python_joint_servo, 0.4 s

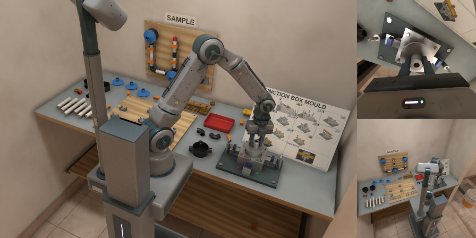R joints 32 28 -21 112 14 42 -91, 368 -348 970, 0 -1 -100, 51 -86 0, 32. Torso joints 558. Base. Camera -770 -467 1868, 74 33 -58, 43 -90 4
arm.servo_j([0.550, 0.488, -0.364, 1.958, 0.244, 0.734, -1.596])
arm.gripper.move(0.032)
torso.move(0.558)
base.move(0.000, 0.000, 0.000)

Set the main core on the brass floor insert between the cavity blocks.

arm.servo_j([0.557, 0.503, -0.356, 1.966, 0.252, 0.710, -1.603])
arm.gripper.move(0.020)
